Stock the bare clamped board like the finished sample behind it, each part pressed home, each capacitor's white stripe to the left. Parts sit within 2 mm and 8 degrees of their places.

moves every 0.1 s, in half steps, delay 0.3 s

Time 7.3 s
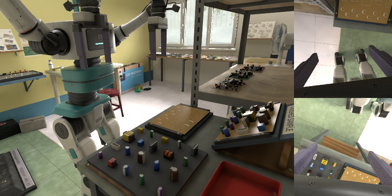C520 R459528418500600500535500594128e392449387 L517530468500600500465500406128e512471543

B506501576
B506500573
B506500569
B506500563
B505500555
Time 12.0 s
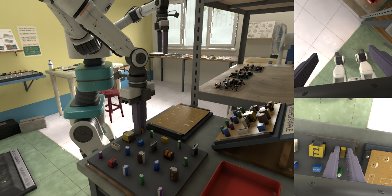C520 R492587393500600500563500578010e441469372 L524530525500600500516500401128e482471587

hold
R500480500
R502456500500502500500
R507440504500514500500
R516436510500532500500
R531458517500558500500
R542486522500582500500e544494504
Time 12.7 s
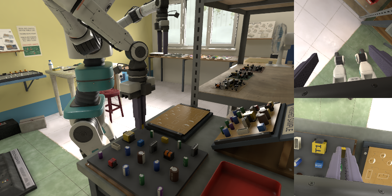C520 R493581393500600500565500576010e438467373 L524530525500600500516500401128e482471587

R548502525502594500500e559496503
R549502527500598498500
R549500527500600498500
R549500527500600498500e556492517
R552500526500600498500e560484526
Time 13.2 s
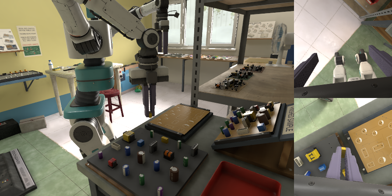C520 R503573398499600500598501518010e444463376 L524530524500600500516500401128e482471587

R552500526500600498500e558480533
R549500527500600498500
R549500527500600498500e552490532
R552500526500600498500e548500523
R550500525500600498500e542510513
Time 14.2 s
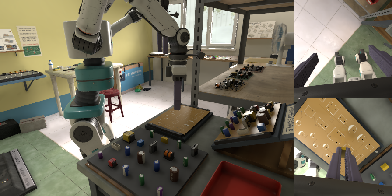C520 R530574413500600500485500401010e474461388 L524530525500600500516500401128e482471587

R550500525498600498500e534524512
R549500527500600498500e536526514
R550500525500598498500e537522518
R550500525500598500500e538518525
R549502527500600500500e537518529
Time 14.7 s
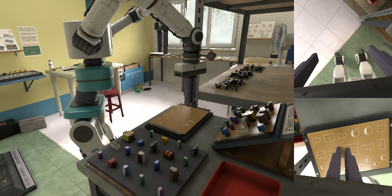C520 R544574421500600500411500455010e485467392 L524530524500600500516500401128e482471587

R545516526500596498500e539516537
R542532522500586498500e539514544
R529542515500560498500e533516536
R517542508500532500500e523518524
R505526503500514500500e510512508
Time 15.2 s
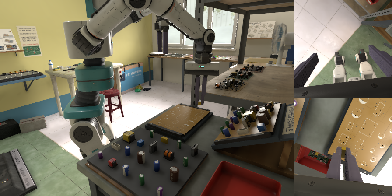C520 R558577429500600500414500550010e498473403 L524530525500600500516500401128e482471587

R502508500
hold
hold
R500502500
R500504500
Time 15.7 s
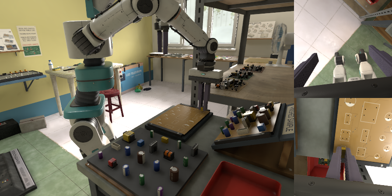C520 R560583430500600500422500563010e502476406 L524530524500600500516500401128e482471587

R500506500
R500510500500498500500
R500516500
R500520500
R500520498
hold
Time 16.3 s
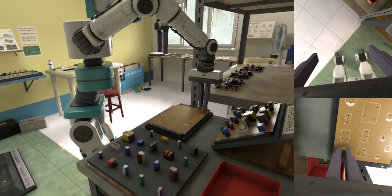C520 R560584430500600500422500562010e502477406 L524530525500600500516500401128e482471587

R498508498
R498500498
hold
hold
hold
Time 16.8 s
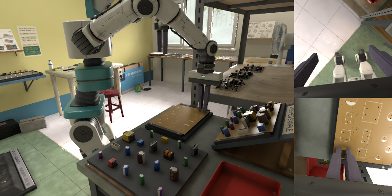C520 R560585430500600500422500562010e502477406 L524530525500600500516500401128e482471587

hold
R500498500500500500510
R500498500500500500508
hold
hold
R500500500
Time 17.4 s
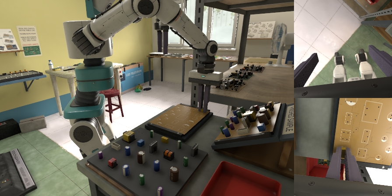C520 R560585430500600500422500563010e502477406 L524530525500600500516500401128e482471587

hold
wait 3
R500480500
R500458500500500500513
R497448495500496500500
R489450483500490500500
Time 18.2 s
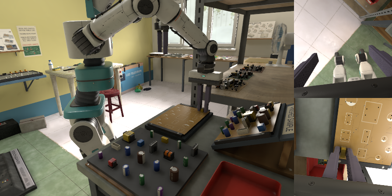C520 R560585430500600500422500562018e502477406 L524530524500600500516500401128e482471587

R471468455500474500500
R451490424500456502500e447502427
R438500400500442502500
R434500391500434500500
R430500390498432500500
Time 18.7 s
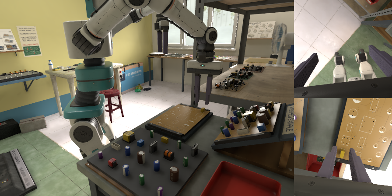C520 R556573423500600500414500550031e495471400 L524530525500600500516500401128e482471587

R430500392498434502500
R441502407500444502500
R452502422500454502500e430562447
R456500429498458502500e437558459
R456500431498458502500e447516480
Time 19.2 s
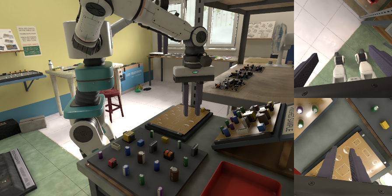C520 R538573394501600500400501492031e472478376 L524530524500600500516500401128e482471587

R454500428498456502500e457466499
R452498422498456502500e458452505
R447500415498450502500
R441506405498444502500
R451518424498454500500
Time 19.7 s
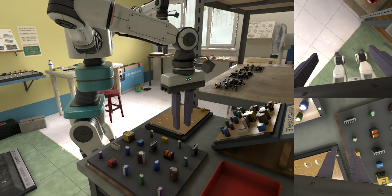C520 R525574372500600501415501448031e453483367 L524530525500600500516500401128e482471587

R469528454500472500500
R486524479500488502500
hold
R498502500
hold
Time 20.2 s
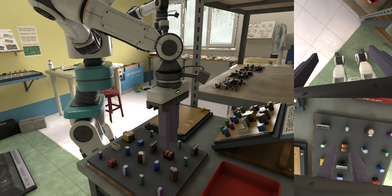C520 R514578356501600501437501423031e446480367 L524530525500600500516500401128e482471587

hold
R500516500500498500500
R502534500
R502538500
R500530500
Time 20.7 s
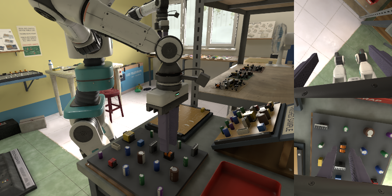C520 R514580356500600500437500422031e447481367 L524530525500600500516500401128e482471587

R500518500
hold
hold
R500500500500500500469
hold
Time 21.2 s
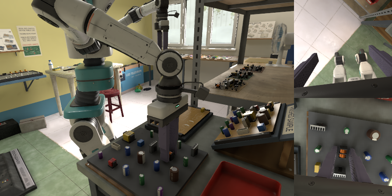C520 R514587356500600500437500422031e448485366 L524530525500600500516500401128e482471587

hold
hold
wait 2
R500478500
R500456502500498500500
R506438510500494500500
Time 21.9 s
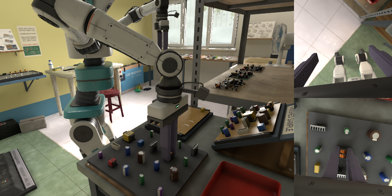C520 R514587356500600500437500422017e448485366 L524530525500600500516500401128e482471587

R515436524500484500500
R531458552500464500500
R546486578500448502500
R551500585500444502500
R550504581502446500500e536580485
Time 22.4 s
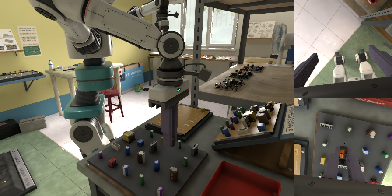C520 R517573359501600500445500416017e447480367 L524530525500600500516500401128e482471587

R545502576502450498500e535636483
R537500562502458498500e536672496
R534500551500466498500e547650517
R530502550500468500500
R536500559498462500500
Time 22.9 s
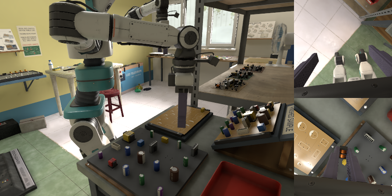C520 R529573381500600500493500400017e457510364 L524530524500600500516500401128e482471587

R548500580500448500500e575546541
R558500599500434500500e584520545
R563500604500430500500e586498548
R562504600500434498500e576484546
R553518585502442498500e560490542
